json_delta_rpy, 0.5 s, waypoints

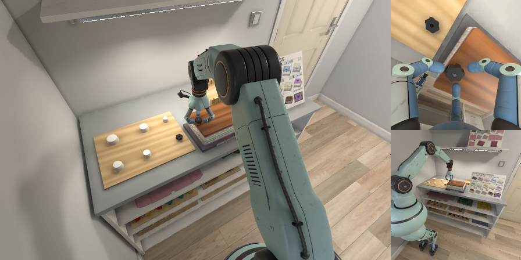R 592 -122 978, 0 0 -100, 12 -99 0, 46, tips 0 -31 132, 27 15 132, -27 16 132. Base. Head -27 46. Camera 42 174 1561, 62 -31 -72, -45 -89 0

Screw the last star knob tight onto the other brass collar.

{"arm": {"position": {"x": 1.5, "y": 5.0, "z": 48.2}, "rotation": {"roll": -0.1, "pitch": -0.2, "yaw": 23.0}, "grip": 0.33, "thumb": {"thumb_x": 0.0, "thumb_y": -0.4, "thumb_z": -0.4}, "index": {"index_x": 0.4, "index_y": 0.0, "index_z": -0.6}, "middle": {"middle_x": 0.1, "middle_y": -0.1, "middle_z": -0.4}}, "base": {"forward": 0.2, "left": -0.2, "turn_left": 0.0}, "head": {"pan": 0.0, "tilt": 0.1}}
